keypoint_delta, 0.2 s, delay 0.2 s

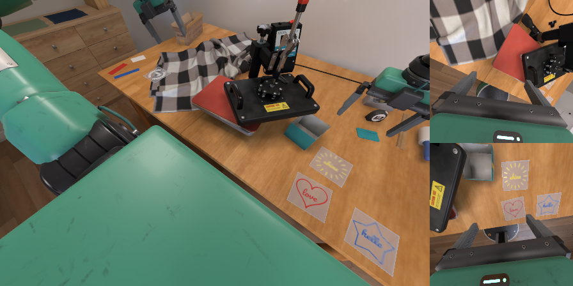R 408 294 259, 0 100 0, 78 0 -63, 110. L -170 240 639, 35 94 7, 92 -32 -24, 110. Camera 632, 0 84 54, 100 0 0

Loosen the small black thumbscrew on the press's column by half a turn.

R500500500500501500500501500 L456544521529462520542505485
